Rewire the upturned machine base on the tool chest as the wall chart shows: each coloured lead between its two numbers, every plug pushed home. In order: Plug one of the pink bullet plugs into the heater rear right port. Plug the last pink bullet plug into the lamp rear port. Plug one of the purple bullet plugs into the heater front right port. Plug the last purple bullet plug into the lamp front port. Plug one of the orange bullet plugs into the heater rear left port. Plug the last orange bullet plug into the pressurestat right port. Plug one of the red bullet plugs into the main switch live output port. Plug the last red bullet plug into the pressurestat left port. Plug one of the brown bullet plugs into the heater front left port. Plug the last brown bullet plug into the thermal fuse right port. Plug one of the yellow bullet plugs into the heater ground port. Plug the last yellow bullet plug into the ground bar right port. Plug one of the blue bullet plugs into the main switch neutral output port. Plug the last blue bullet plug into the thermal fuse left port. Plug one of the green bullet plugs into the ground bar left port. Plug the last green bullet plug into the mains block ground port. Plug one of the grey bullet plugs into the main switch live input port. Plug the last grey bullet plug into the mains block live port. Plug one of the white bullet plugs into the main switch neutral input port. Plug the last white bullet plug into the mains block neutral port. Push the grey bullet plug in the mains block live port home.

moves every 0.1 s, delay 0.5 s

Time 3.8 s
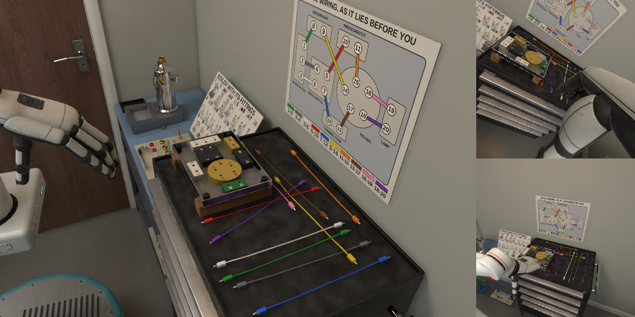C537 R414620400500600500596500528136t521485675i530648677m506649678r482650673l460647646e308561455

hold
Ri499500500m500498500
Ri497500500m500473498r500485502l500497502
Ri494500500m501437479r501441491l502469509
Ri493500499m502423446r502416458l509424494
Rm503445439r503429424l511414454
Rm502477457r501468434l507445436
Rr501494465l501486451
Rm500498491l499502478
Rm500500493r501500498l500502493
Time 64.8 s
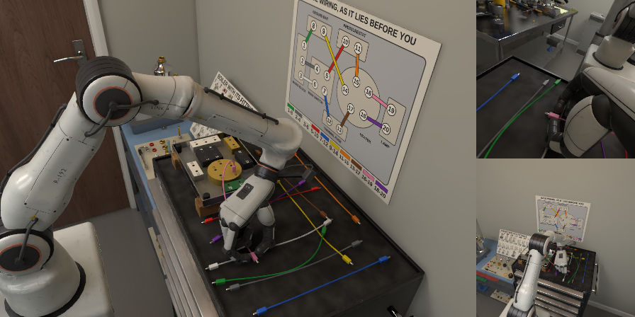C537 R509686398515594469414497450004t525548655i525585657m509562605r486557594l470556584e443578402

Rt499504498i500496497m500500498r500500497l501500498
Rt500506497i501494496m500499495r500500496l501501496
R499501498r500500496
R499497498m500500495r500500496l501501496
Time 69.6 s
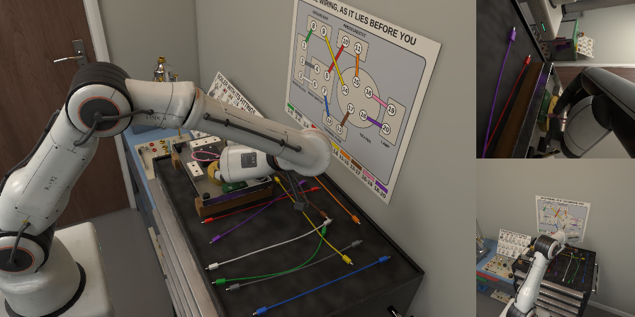C537 R500664451494568573400500492000t525552654i526578657m509563592r486560582l470558575e443576390

R500502497t501507497i501492496
R500502498t502508497
R500502499t501509496i502490495m500500499
Rt502510496
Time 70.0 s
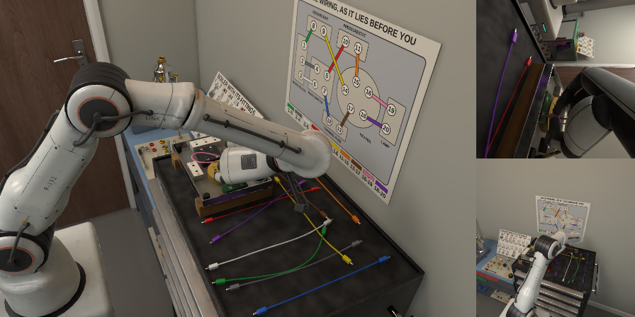C537 R500664450494568573400500492000t524552654i526578657m509564590r486560580l469559573e443576390

hold
Ri502489494
R500501499
R500497499
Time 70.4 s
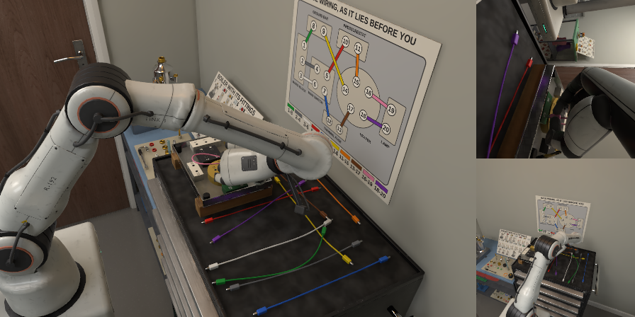C537 R501664449495568573400500492000t524552654i526578657m509564590r485561580l469559573e444576390

R500492499
R499487500t501508497i502491496l500501499
R499487500t501505498i501494497r500501499
R498492500t501504499i501495498
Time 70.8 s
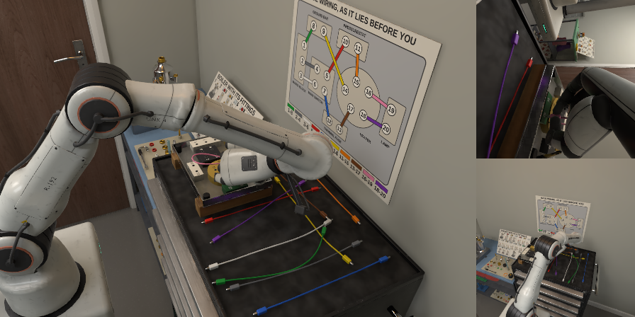C537 R501664449494568573400500492000t524553654i526578657m509564589r485561580l469559573e444576390

hold
hold
hold
R497505502
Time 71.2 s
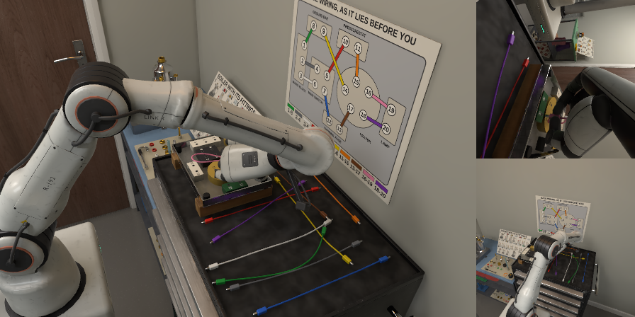C537 R501662449495568573400500493000t524553654i526578657m509564589r485561580l469559572e443575390

R495511505
R496511505
R498506501t501505498i501494497
R499502499t501506497i501493496
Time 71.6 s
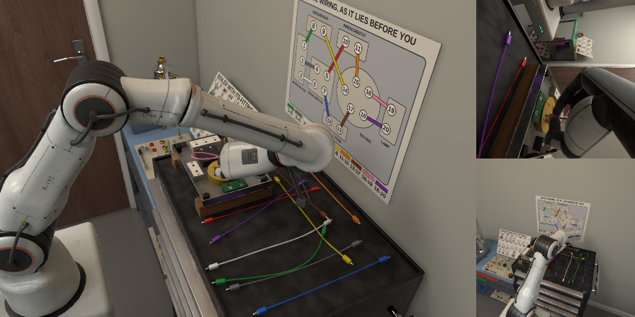C537 R501660449495568573400500492000t524552655i526578657m509564589r486561579l468560572e442575390

R499501498t501505498i501495497
R500502498
R501501497
R501501497t501506498i501493497
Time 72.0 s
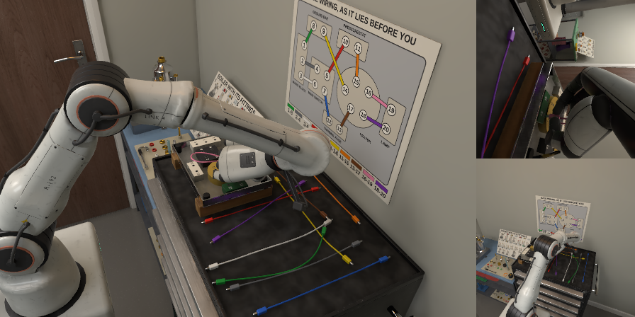C537 R500664451494568573400500492000t524552655i526578657m509564589r486561579l468560572e443576390

R501502497t501507497i501492496
Rt501508497i501491496
R500502499t501509496i502490495
Rt501510496i502489494
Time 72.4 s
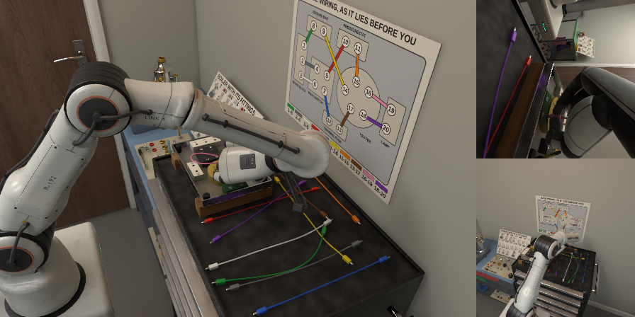C537 R500664450494568573400500493000t524552654i526579657m509564589r486561579l468560572e443576390

R500501499
hold
Rt502509496
Rt502511495i503487493m500500501l501499501
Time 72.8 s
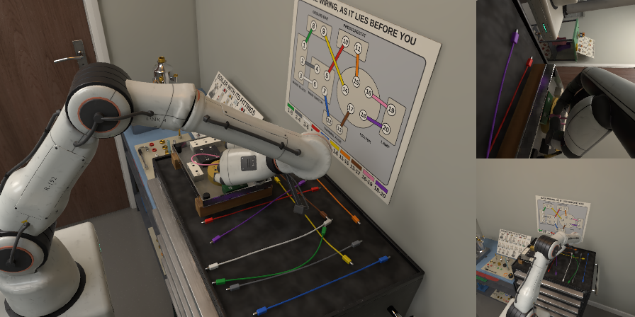C537 R500665450494568573400500492000t524553654i526579657m509564589r486561579l468560572e444576390

R501503501t503516492i504483490
R501505502i504482490
R501506501
R502507499
R501508500
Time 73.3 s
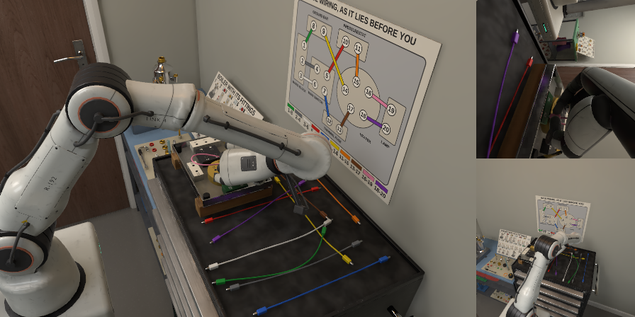C537 R500665450494568573400500493000t524553654i526579657m509564589r486561579l468560572e444576390

R500507501
hold
hold
R501503500
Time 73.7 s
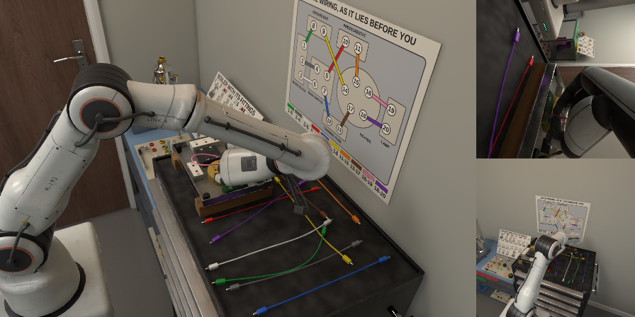C537 R500666450494568573400500493000t524554653i526579657m509564589r486562579l469559572e444577390

R501502500
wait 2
Rt501508496i502490495
Rt499500500i500499500
Rt500499500i500501500
Rt500498500i500501500
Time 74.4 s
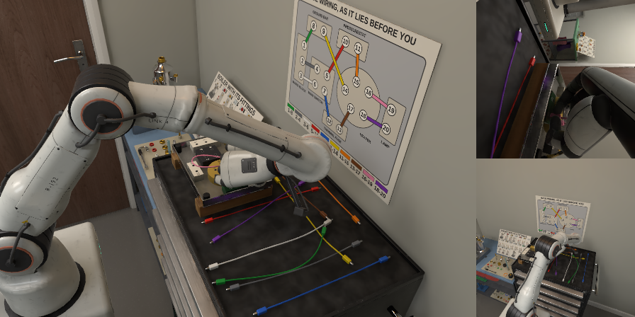C537 R501667450494568573400500493000t524554653i526579657m509564589r486562579l469559572e445577390

R500501500t501498500i500502500
Rt501497500i500502500
Rt500497500i499503500
Rt500499500
Ri500502500
Rt500501500
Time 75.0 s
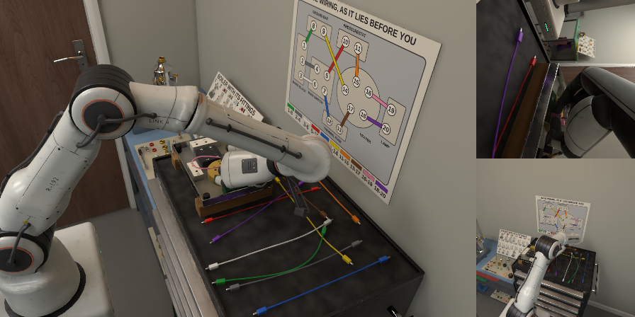C537 R501667450495568573400500493000t524552653i526581657m509564590r486562579l469559572e445577390

R498497499t500497500i499507500m500499505r500499502l500499502
R497492497t500496501i499507501m500499508r500497509l500499505
R496486495499500500500i499504500m500500508r500498506l502496506
R495482492497500500500i500499500m500500509r500496506l502498507
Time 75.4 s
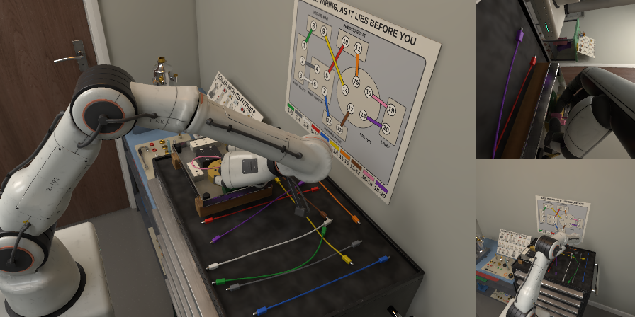C537 R501667450494568573400500492003t524549653i525583656m509564590r486562579l469559572e445577390

R493478489495500500500m500499507r500497505l500500504
R491474486493500500500m500500503l500501504
R490471486490499499500m500500503r500500503l500500502
R490468487488499499500r500501502l501499503
R496465492489497495500r500501502
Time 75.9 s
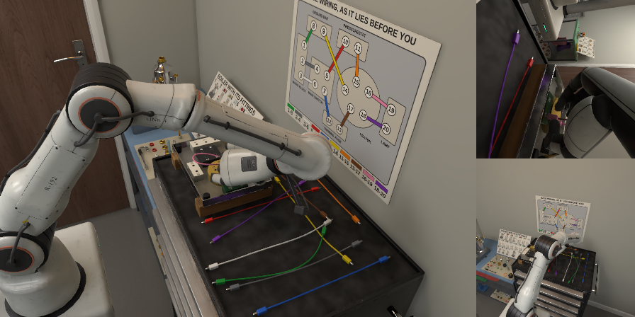C537 R500664449495569572400500493009t524546654i525590657m509563597r486559586l469557577e443576390

R505464500493493486500r500501502
R511466507495487478500
R513467508493480471500
R515470508491476468500
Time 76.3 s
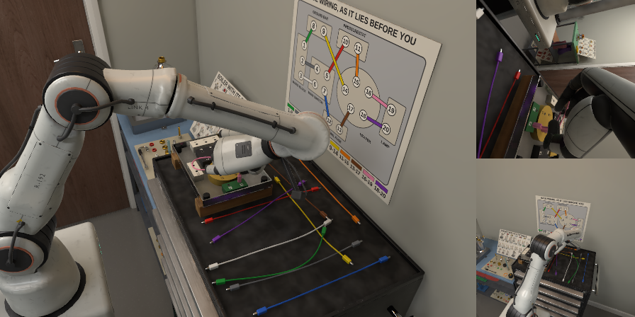C537 R497654443496576565400500493008t524546654i525589657m509562603r486556591l469556582e436571389

R517472510490474468500
R520477511489473470500
R523481512487472471500
R525487513485472473500
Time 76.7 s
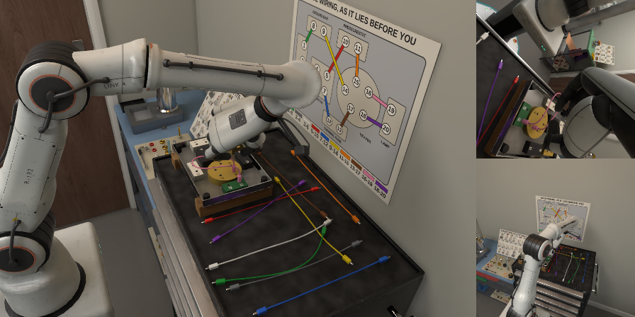C537 R499639442506583555404519482008t524546654i525588657m509562605r486557593l470556584e427566389

R527492514484471474500
R528499515483471477500
R529505516480470479500
R529514515478469482500
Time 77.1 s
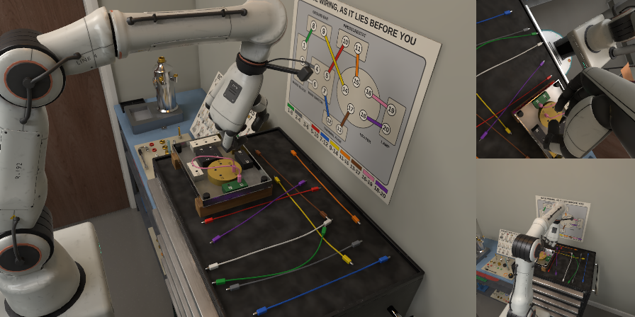C537 R508628446525583550436553444008t524546654i525588657m509562605r486557593l470556584e416563392

R527523514477468484500
R524535512476469488500
R521545511477472492500
R519555510481480497500
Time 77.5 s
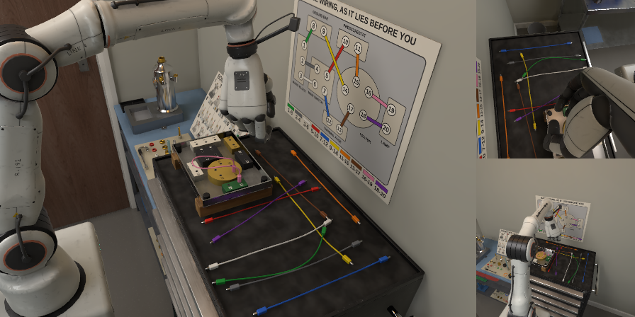C537 R519624451534583544482552417008t524546654i525588657m509562605r486557593l470556584e412562395

R516560508488491502500
R513562506493498505500
R509559504495501506500
R504553501495501505500
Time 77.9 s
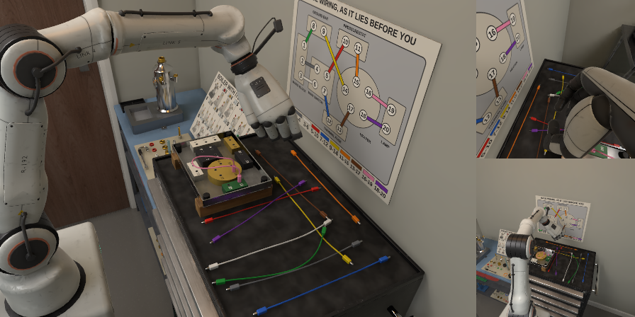C537 R533634458535588531541515410008t524546654i525588657m509562605r486557593l470556584e414563399

R501545499496500504500
R500529499498500503500
R499511499
hold
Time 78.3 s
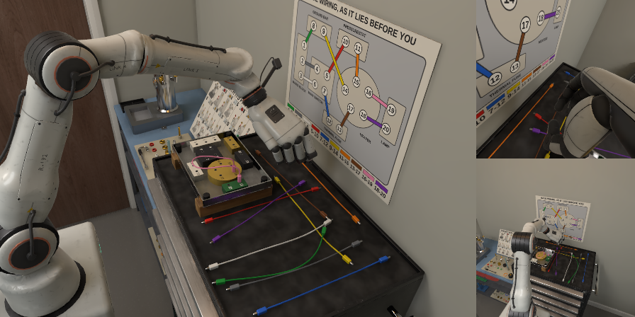C537 R540656461530594518558498418008t524546654i525588657m509562605r486557593l470556584e424570409

R499499498
hold
hold
hold
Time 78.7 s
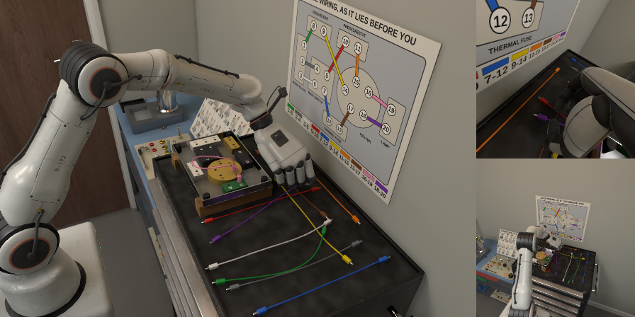C537 R541679462522597511557496418008t524546654i525588657m509562605r486557593l470556584e433577416

hold
hold
R507505502500499500500i500499500
R513510505500498500500t500503499i500497499m500500499r500500499l501500499
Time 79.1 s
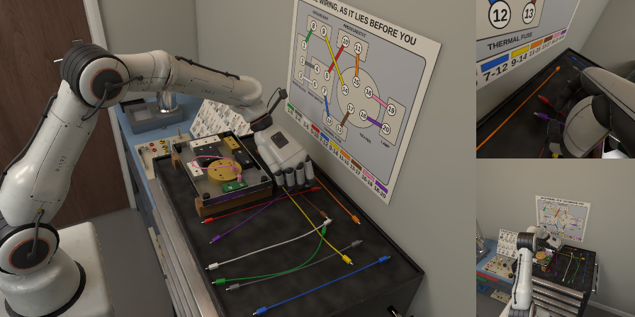C537 R541680462522597511557497418008t524546654i525588657m509562605r486557593l470556584e433577416

R511512504t500501500i500499500m500500501r500500501l501500500
R505510501t500502499i500497499m500500499r500500499l500500499
R501508499t500500501i500499500m499500501r500500501l500500501
R500505499t500501500i500498499r500501500l500499500
R499503499t500503499i500496499m500500497r500501497l501500498
Rt500499500i500499500m500500501r500500501l501500500
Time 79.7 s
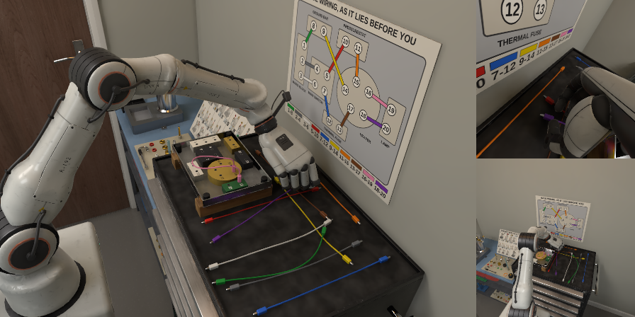C537 R545683463521597511559497419006t524547654i525587656m509562604r486557593l470556584e435580418

Rt500502500i500498500m500500499r500500499l500501499
Rt500501502i500499501m500500503r500499502l500500502
Rt500503502i501496501r500500501l500500501
Rt500503501
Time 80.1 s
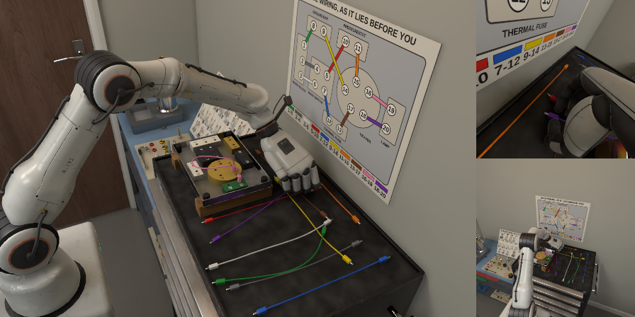C537 R546686464522597512559497419005t524548654i525586656m509562605r486557593l470555584e437582419

Rt500504501i501495500
Ri500495499
Rt500499500i500499499
Rt500502499i500496498m500500498r500500498l500500499
Rt500504498i501494497m500499495r500500496l501500496
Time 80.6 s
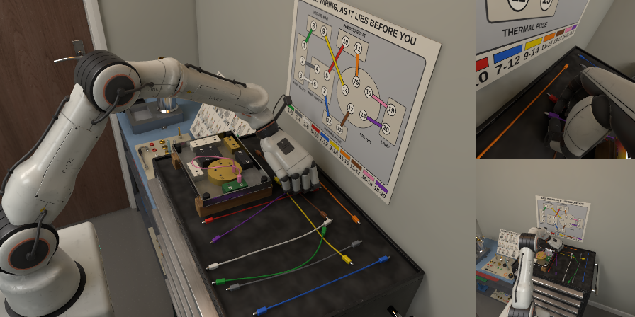C537 R546686464522597512559497419001t525550654i526584657m509561605r486557594l470556584e437582419

R499501498t500506498i501493497r500500496
R499497498m500500495r500500496l501501496
R499493498m500500495r500500496l501501496
R499489499t501504498i501495498r500500496
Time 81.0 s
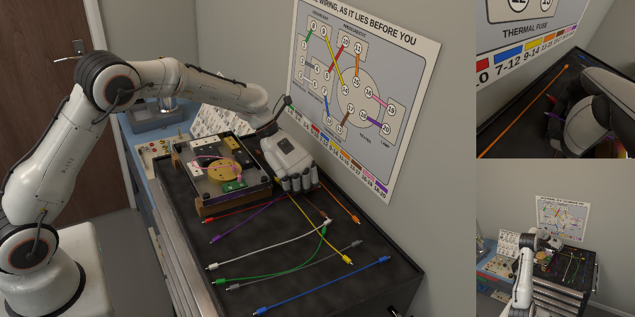C537 R546686464522597512559497419000t525552655i526580657m509561606r486557594l470556585e437582419

R499487499t500503499i500497499m500500496r500501496l500501497
R500485499t500502499m500501496r499501496l500501497
R500484499r499502498
R499489499m500501499
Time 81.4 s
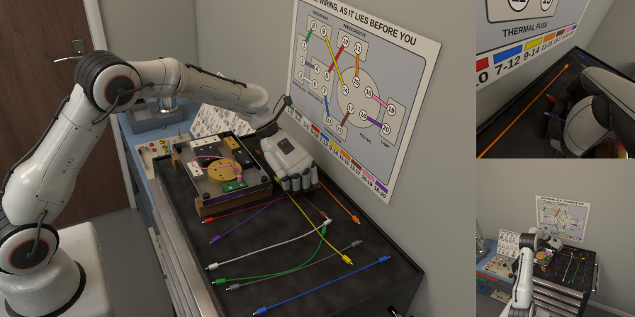C537 R546686464521597511559497419000t525552654i526579656m509561600r486557589l470556581e437582419

Rm500501501l500500501
hold
hold
R500482499
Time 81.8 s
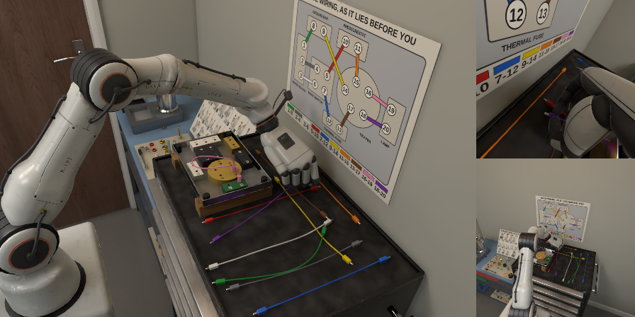C537 R546681464522597512559496419000t524552654i526579657m509561595r486558584l470557576e436580418

R500463499
R499449498
R499445498m500500501r500500501
R500442499
R500440499500499500500r500501500
